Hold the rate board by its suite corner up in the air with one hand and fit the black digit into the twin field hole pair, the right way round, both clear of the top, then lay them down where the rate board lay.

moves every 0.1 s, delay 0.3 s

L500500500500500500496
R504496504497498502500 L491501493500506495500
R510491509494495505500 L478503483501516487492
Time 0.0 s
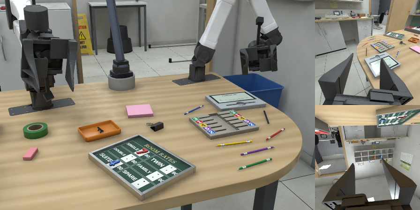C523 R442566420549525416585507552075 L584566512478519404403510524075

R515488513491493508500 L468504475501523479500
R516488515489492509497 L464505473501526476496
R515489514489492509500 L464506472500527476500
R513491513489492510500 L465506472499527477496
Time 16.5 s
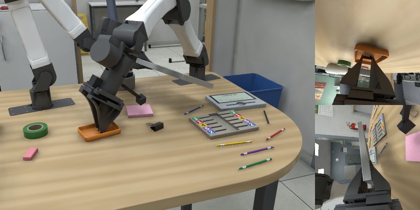C523 R496569482589533468461591484013 L461597440455583466561501421024

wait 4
L500486500
L500471499
L500461498
L500457499500499500500
L503458502501497501500
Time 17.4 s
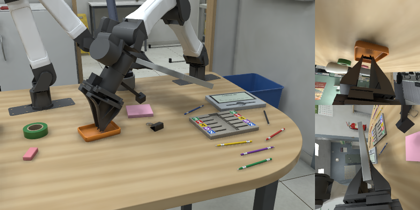C523 R496569482589533468461591484013 L461594440455583466561501421024

L509460505504494501500
L515461510507490502500
L522462514509486504500
L529466519511482505500
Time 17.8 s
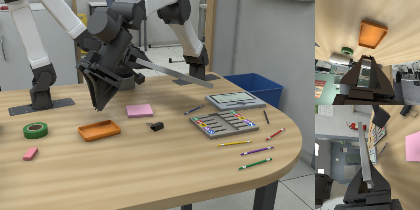C523 R496569482589533468461591484013 L461579440455583466563502422024

L535467523513479506500
L543472528516475507500
L550476533518472508500
L554479535519470509500
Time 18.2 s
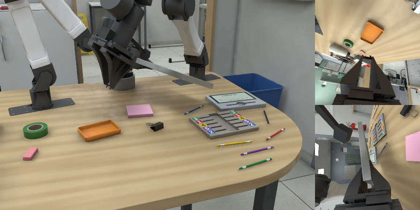C523 R496569482589533468461591484013 L470566445458585468576514436024

L554482534520470509500
L554487533520470508500
L555491533520470508500
L554497533520470509500
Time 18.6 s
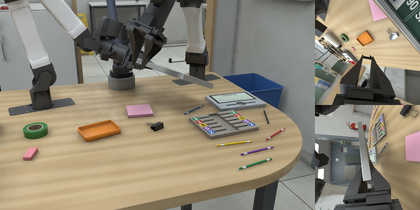C523 R496569482589533468461591484013 L487558455460587471589531467024

L553503531519470509500
L548509528518471509500
L543514525517473508500
L538519522516475508500
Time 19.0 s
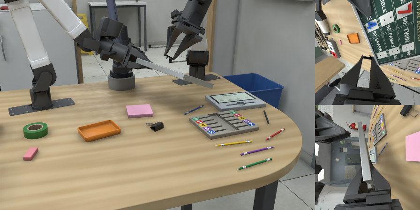C523 R496569482589533468461591484013 L510555468461589478588543518024

L532522518514478507500
L521524512511484505500
L510522505507490504500
L503515501
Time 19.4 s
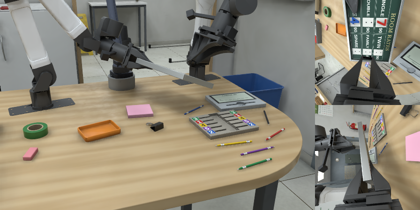C523 R496569482589533468461591484013 L527561476459590483571543556024

hold
L499502499500499501500
hold
hold
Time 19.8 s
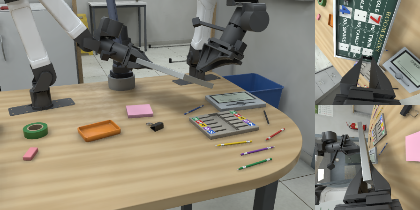C523 R496569482589533468461591484013 L531568479457589486562540567024

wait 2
L497500499500499499500
L495501499500499497500
L495503498500499496500
L496505498500499496500
L497506498500500496500
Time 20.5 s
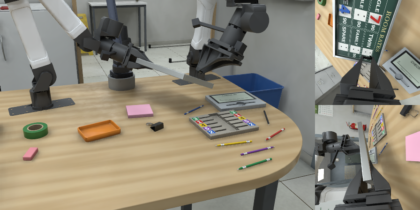C523 R496569482589533468461591484013 L530568479457589486562540568024

L498507498500500497500
L499505498
hold
hold
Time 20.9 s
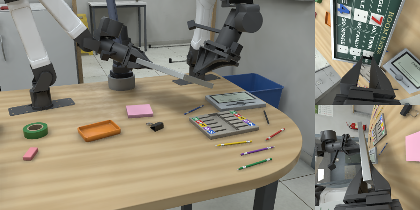C523 R496569482589533468461591484013 L529570478462591486563537568024

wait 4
L500503499
L499506499501499498500
L499507499501499497500
L500507498500500497500
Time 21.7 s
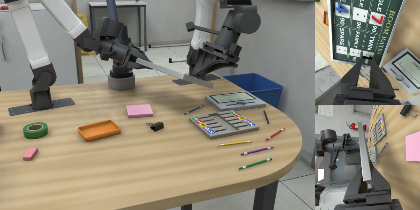C523 R496569482589533468461591484013 L528571478463592486564537568024

L500507498500500497500
R502492499 L499507499
R504485500500500492500 L500507498500499498500
R507477502502499487500 L501506498500500498500
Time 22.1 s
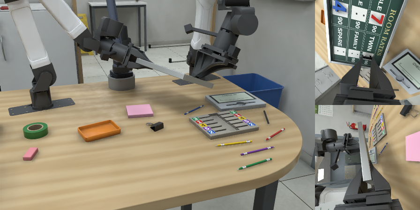C523 R496570482589533468461591484013 L528573477465593486564535568024

R510469504503499483500 L502506497
R512461506504498479500 L503507496500500497500
R513452507505497474500 L503507495
R515444508506497470500 L503508495
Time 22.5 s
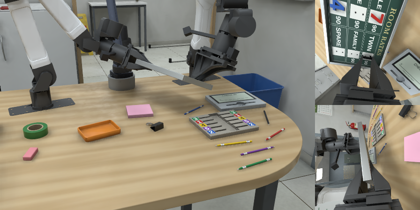C523 R496570482589533468460590483013 L527574477466593486565534568024

R516437509506496467500 L504509494498500496500
R516430510507496464500 L505509493
R515422511507495461500 L505510493
R515415512507494458500 L505510493498500496500
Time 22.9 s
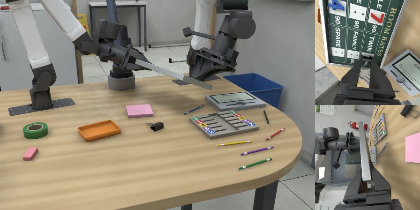C523 R496570482590530470464592483014 L527575477466593487565533568024

R515414512507494459500
R515417511507495461500
R514433509505497470500 L504506495
R512450506503499480500 L503504496499500497500
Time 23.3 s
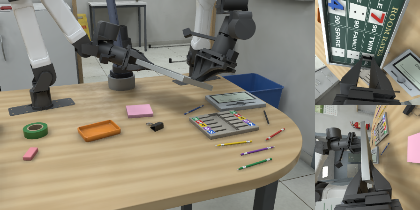C523 R496570483592527471468593485015 L527576477466593487565533568024

R509466503502500489500 L503501498499500498500
R505481500501501496500 L502499500500499498500
R503488499500502498500 L502498501
R502493499500502499500 L503498502501500499500
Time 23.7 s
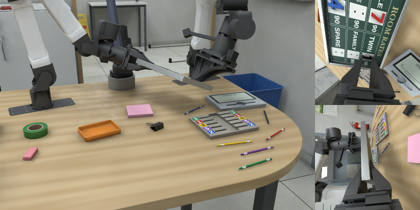C523 R496569482591528469466592483015 L527576477466593486565534568024

hold
R502493499500501497500 L501499502
hold
hold
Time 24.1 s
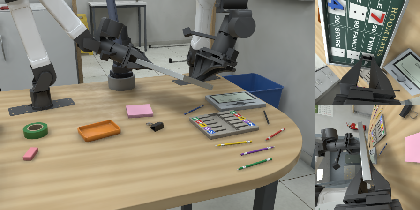C523 R496570482589533468460590483014 L528575477466593486565534568024

hold
L500500502501500499510
L500500502501500499504
hold
L500500501
L501499501501499500505
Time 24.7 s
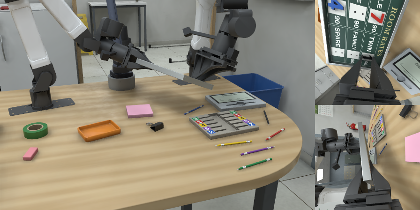C523 R496570482589533468460590483013 L528575477466593486565534568026

L502497502
L502494503
L502492503
L503492503500500500494
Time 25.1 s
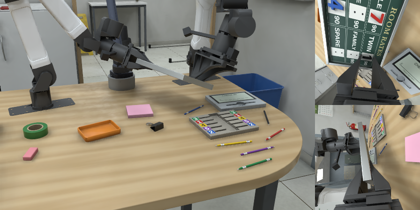C523 R496570482589533468460590483013 L528574477467593486565533568033

L502494503
L501497503500500500486
hold
hold
